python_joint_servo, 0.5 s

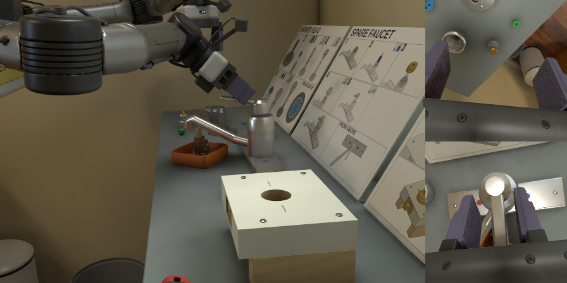R joints 81 46 -85 113 -141 74 72, 605 -193 148, 74 0 -67, 0 -100 1, 38. L joints 94 26 -81 94 -85 97 6, 537 73 227, 3 -6 -100, -89 -45 0, 94. Torso joints 376. Camera 465 -1090 294, 8 96 -26, 99 -9 -4
right.servo_j([1.410, 0.795, -1.478, 1.968, -2.469, 1.294, 1.264])
right.gripper.move(0.038)
left.servo_j([1.649, 0.454, -1.410, 1.646, -1.491, 1.690, 0.100])
left.gripper.move(0.094)
torso.move(0.376)

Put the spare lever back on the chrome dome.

right.servo_j([1.489, 0.840, -1.426, 2.115, -2.371, 1.422, 1.283])
left.servo_j([1.642, 0.456, -1.414, 1.650, -1.497, 1.684, 0.101])
torso.move(0.380)
